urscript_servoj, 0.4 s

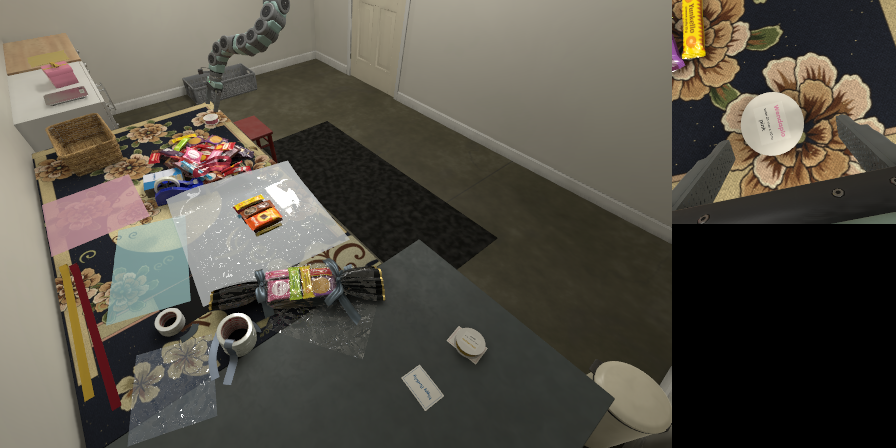R joints 61 -3 -21 23 -18 -25 107, 513 -161 84, 40 5 -91, 12 -99 0, 110. Torso joints 496. Base. Camera 766 1754 976, -34 -60 -73, -87 49 0
servoj([1.0708, -0.0460, -0.3611, 0.3934, -0.3208, -0.4324, 1.8629])
rq_move(0)
set_torso([0.496])
set_base([0.000, 0.000, 0.0000])

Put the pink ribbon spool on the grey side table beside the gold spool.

servoj([1.1064, -0.0353, -0.3523, 0.3427, -0.3239, -0.3826, 1.9077])
